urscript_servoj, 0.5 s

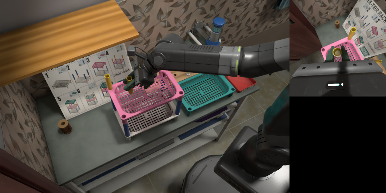R joints -22 18 85 23 41 143, 575 206 340, 46 46 -76, 73 -69 2, 19. Torso joints 461. Camera 189 515 1000, 38 -40 -83, -74 -67 -2
servoj([-0.3871, 0.3172, 1.4821, 0.3939, 0.7182, 2.4905])
rq_move(210)
set_torso([0.461])

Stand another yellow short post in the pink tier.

servoj([-0.5009, 0.3406, 1.4769, 0.3842, 0.7161, 2.5138])
rq_move(253)
